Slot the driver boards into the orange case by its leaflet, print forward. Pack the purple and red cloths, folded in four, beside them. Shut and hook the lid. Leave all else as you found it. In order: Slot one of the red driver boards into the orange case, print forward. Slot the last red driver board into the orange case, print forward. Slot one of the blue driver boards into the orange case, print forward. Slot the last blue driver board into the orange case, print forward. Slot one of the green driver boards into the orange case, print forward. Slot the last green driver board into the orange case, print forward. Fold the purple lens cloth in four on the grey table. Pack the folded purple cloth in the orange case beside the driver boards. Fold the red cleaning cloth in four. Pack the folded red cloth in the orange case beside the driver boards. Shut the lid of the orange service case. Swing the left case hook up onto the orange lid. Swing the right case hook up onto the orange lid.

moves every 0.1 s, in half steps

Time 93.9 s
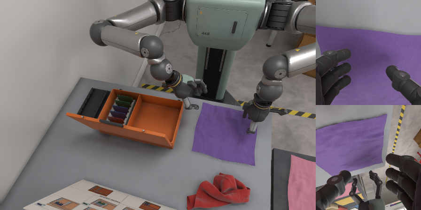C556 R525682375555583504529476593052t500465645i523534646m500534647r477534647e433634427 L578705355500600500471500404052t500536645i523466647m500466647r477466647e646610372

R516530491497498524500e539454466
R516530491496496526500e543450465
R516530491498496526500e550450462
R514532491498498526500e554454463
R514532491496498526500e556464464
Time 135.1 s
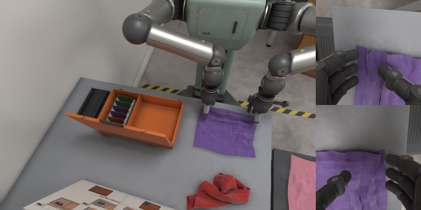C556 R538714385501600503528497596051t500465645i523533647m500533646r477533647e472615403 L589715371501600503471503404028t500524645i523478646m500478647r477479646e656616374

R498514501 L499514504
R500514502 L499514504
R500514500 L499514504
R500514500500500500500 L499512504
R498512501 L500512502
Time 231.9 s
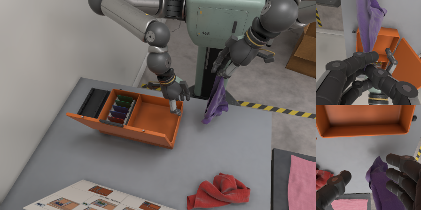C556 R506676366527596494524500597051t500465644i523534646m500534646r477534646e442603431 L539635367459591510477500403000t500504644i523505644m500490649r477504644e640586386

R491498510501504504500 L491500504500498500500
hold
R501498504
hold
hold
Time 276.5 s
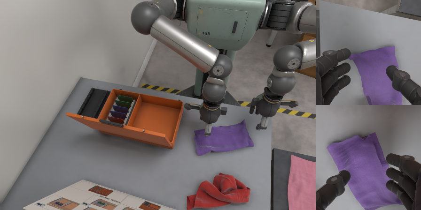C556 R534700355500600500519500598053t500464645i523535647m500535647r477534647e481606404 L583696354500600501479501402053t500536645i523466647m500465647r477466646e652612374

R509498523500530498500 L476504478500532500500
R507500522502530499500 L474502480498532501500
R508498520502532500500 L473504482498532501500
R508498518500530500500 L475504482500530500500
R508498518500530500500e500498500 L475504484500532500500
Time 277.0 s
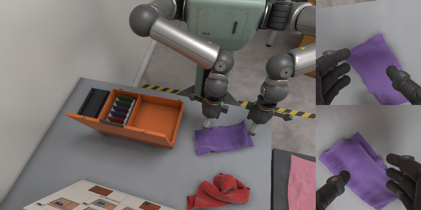C556 R536700360500600500546500589053t500464645i523535647m500535647r477534647e479608404 L577698348500600500451501413053t500536645i523466647m500465647r477466646e645610372

R506498518500530500500e503490503 L473504485500532500500
R509498516500530500500e507488504 L472504487500532500500
R509500514500532498500e504496501 L470506489500532500500
R507500514500530498500 L470506489498530501500
R507500512500530500500 L467508490498530501500
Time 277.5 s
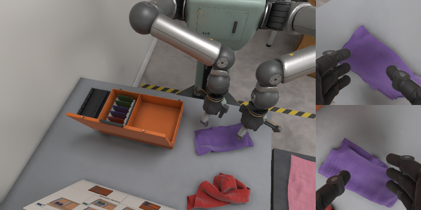C556 R538700363500600500570500572053t500464645i523535647m500535647r477534647e480606404 L569700344500600500428500431053t500536645i523466647m500465647r477466646e637610369

R510502511500530500500 L467510490500532500500
R510504511500530500500 L467510492500532500500
R510502511500530500500e511498498 L467512492500532500500
R512502511500530500500e514488503 L466512494500532500500
R514504509500530498500e511498498 L468516497500532502500
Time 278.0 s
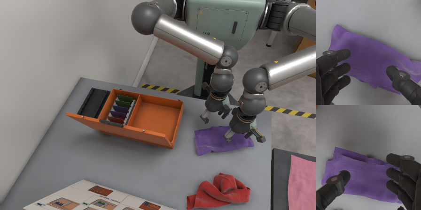C556 R541701366500600500587500549053t500464645i523535647m500535647r477534647e482606404 L560703341500600500410501456053t500536645i523466647m500465647r477466646e627610367

R514506509500530498500 L468518497500532502500
R515508508500530500500 L468520495500532500500
R514508509500530500500 L470524495498528500500
R514508509500526498500 L474536498498522500500
R517510508500522498500 L479544501500516498500
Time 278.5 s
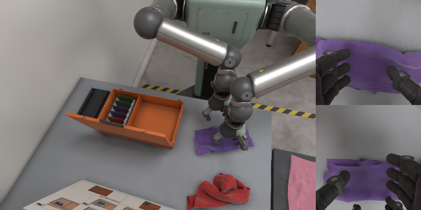C556 R546704367501600500597499524053t500464645i523535647m500535647r477534647e483609402 L553711340501600500402501480053t500536645i523466647m500465647r477466646e618613365

R517514506500518498500 L484544500501510496500
R515516506501514496500 L485540501500508498500
R509514504501508496500 L492528500
R506508501500506498500 L495516503498502500500
hold
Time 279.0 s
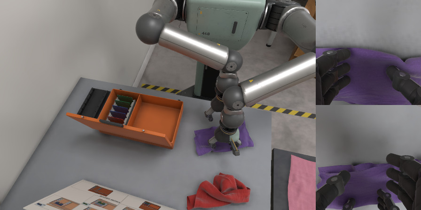C556 R549707368502600501599497514053t500464645i523535647m500535647r477534647e484613400 L550720339503600500401503485053t500536645i523466647m500465647r477466646e612618363

hold
hold
hold
L500502502
L500504502
L500504502
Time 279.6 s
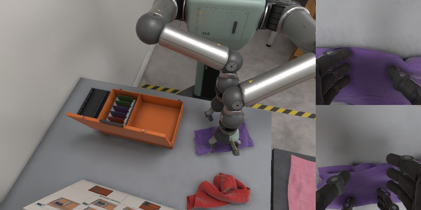C556 R549707368503600501599497514053t500464645i523535647m500535647r477534647e484613400 L550720339502600500401502485053t500536645i523466647m500465647r477466646e612619363

L500504502
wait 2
Lt500501500
hold
L500504502
L500506502
L501506502
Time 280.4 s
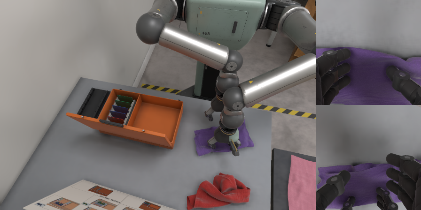C556 R549707368502600501599497514053t500464645i523535647m500535647r477534647e484613400 L550721339502600500401502485053t500536645i523466647m500465647r477466646e612619362

Lt500502500
hold
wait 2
L502506499500502498500i500499500
L503506497500506498500t500502501
L504506493500506498500i500499499m500499500
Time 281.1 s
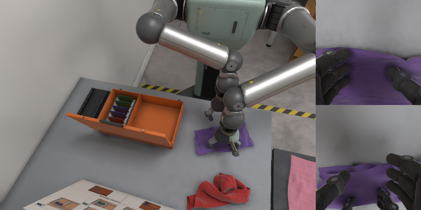C556 R549707368503600501599497514053t500464645i523535647m500535647r477534647e484613400 L550721339502600500401502488054t500536644i523465647m500465647r477466646e613619362

L507506489500508498500
L507506489500508498500t500502501
L507506489501508496500
L506506491501506496500i500500501
L506506493499504498500
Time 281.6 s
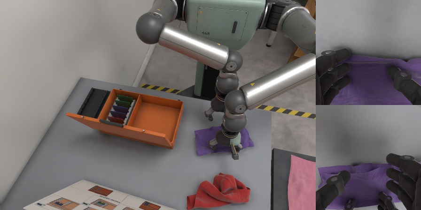C556 R549707368503600501599497514053t500464645i523535647m500535647r477534647e484613400 L551721337501600501400501496056t500538645i523465646m500465647r477466646e613619363

hold
Lt500499501
hold
L502506499
Lt500498500
L502506499501502496500t500498500
L503506497501504496500
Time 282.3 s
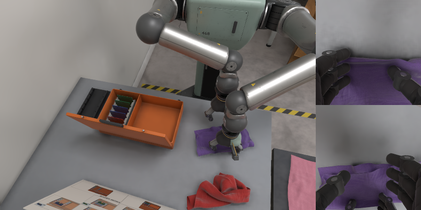C556 R549707368503600501599497514053t500464645i523535647m500535647r477534647e484613400 L551721336501600501400501498056t500538645i523465647m500465647r477466646e613619363

L503506495499506496500t500498500
L505504495499508498500t500497500
L505504495499508498500
L503504497499506498500
L502504499
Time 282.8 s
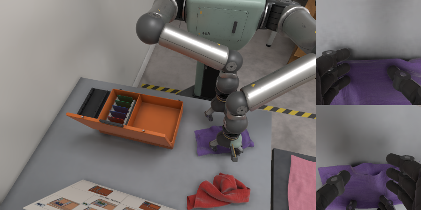C556 R549707368503600501599497514053t500464645i523535647m500535647r477534647e484613400 L552721335501600500400501505055t500537645i523465647m500465647r477466646e613618363

L502504500501500496500
Lt500497499
hold
R500500502 L504504501
R500504500 Lt500497500
R501508496
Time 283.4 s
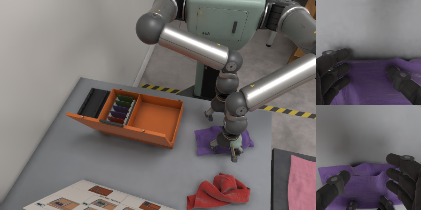C556 R549708368503600501599497514053t500464645i523535647m500535647r477534647e484613400 L552721334502600500400502505055t500537645i523465647m500465647r477466646e612618363

R500514490
R499520485
R499524485498502500500
R499524487
R498524489500502500500
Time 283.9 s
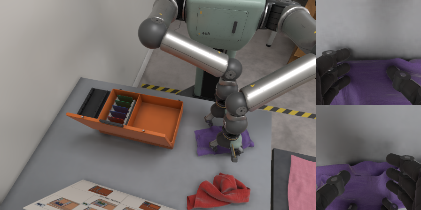C556 R549713364503600500599497514053t500464645i523535647m500535647r477534647e486617398 L552721334502600500400502505055t500537645i523465647m500465647r477466646e612618363

R499526494
R499526494e507512496
R499524496
R499518498
R500514500
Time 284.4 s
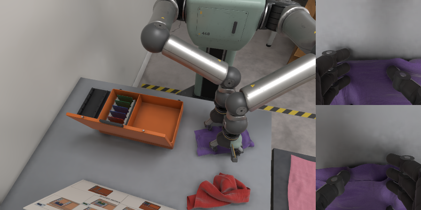C556 R549720362503600501599497513053t500464645i523535647m500535647r477534647e487621397 L552721334502600500400502505055t500537645i523465647m500465647r477466646e612618363

R500506500
hold
Lt500497501
hold
Rt500502500i500498500m500499500r500499500 Lt500497500i500502500m500502500r500501500
Rt500504500m500498500r500498500 Lt500496499r500502500
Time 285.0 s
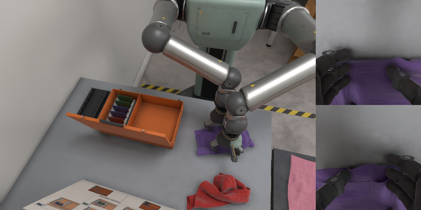C556 R549720362502600501599498513053t500464645i523534647m500534647r477534647e488621397 L552721334502600500400502504054t500536645i523465647m500465647r477466646e612618363

Rt500507499i500496499m500496499r500496499 Lt500491498i500505499m500504499r500504499
Rt500510498i500495499m500494499r500495499 Lt500488497i500506498m500506499r500506499
Rt500511498i500495499m500494499r500495499 Lt500488498i500506499m500506499r500506499
Rt500512498i500494499m500494499r500494499 Lt500489499i500505500m500506500r500506500
Rt500511498i500495499m500495499r500494499 Lt500492499i500505500m500505500r500505500
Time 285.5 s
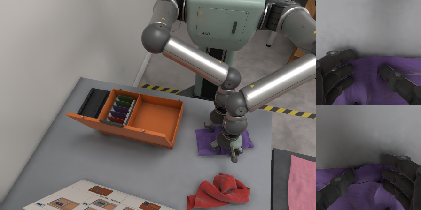C556 R548721362502600501599498513038t500472643i523528646m500528646r477528646e488621397 L552721334502600500400502504037t500526643i523472646m500472646r477472645e612619363

Rt500508499i500495500m500496500r500495500 Lt500495500m500504500
Rm500496500r500496500 Lt500498500i500503500m500503500r500503500
Rt500502501 Lt500500501
Ri500498500 Lt500500501
Rt500500501
Rt500501500i500498500m500498500r500498500 Lt500498500i500502500m500502500r500501500
Rt500504499i500497500m500497500r500496500 Lt500494499i500504500m500504500r500504500
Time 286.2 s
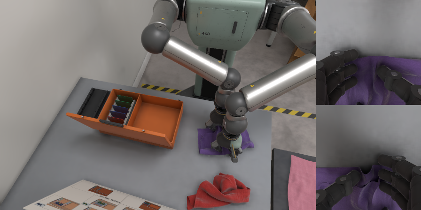C556 R549721362503600501599497513025t500479643i523522645m500522645r477522645e488621397 L552721334503600500400503504028t500522643i523477646m500476646r477477645e612618363

Rt500506499i500496500m500496500r500496500 Lt500491497i500505499m500506499r500505499
Rt500508498i500495499m500495499r500495499 Li500505499m500506499r500505499
Rt500508498i500495499m500495499r500495499 Lt500493498i500505499m500505499r500505499
Rt500507498i500495499m500495499 Lt500495500m500505500r500504500
Rr500496500 Lt500496500i500504500r500504500
